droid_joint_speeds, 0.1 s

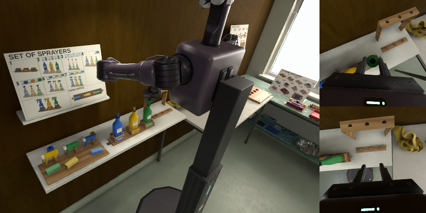R joints 103 71 -124 121 -62 -15 137, 413 -300 1052, 18 0 -98, -1 -100 0, 40. L joints 74 17 -103 106 -54 -45 136, 430 -70 1025, 45 -26 -85, -50 -86 0, 35. Torso joints 919. Base. Camera -351 731 1691, 55 -65 -53, -70 -70 13

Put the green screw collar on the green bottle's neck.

[0.01, 0.01, 0.01, 0.01, -0.02, 0.01, 0.01, 0.64, 0.03, -0.02, -0.11, -0.03, 0.11, 0.02, -0.01, 0.77, -0.005, 0.000, 0.000, 0.00]
